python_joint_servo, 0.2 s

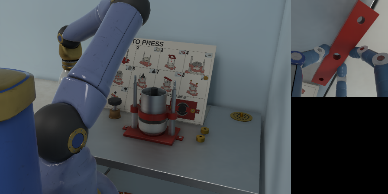R joints -154 -49 -115 100 -50 65 -16, 508 145 62, 0 -1 -100, 32 95 -1, 33, tips 0 -26 148, 19 15 147, -18 16 147. Torso joints 542. Base. Camera -443 -235 510, 92 13 -37, 15 -99 3
arm.servo_j([-2.683, -0.858, -1.999, 1.752, -0.872, 1.132, -0.271])
arm.gripper.move(0.033)
arm.move_thumb(0.000, -0.026, 0.148)
arm.move_index(0.019, 0.015, 0.147)
arm.move_middle(-0.018, 0.016, 0.147)
torso.move(0.542)
base.move(0.000, 0.000, 0.000)

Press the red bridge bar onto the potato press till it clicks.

arm.servo_j([-2.588, -0.764, -1.960, 1.699, -0.761, 1.214, -0.180])
arm.gripper.move(0.019)
arm.move_thumb(0.000, 0.002, 0.134)
arm.move_index(0.015, -0.004, 0.141)
arm.move_middle(-0.015, -0.003, 0.143)
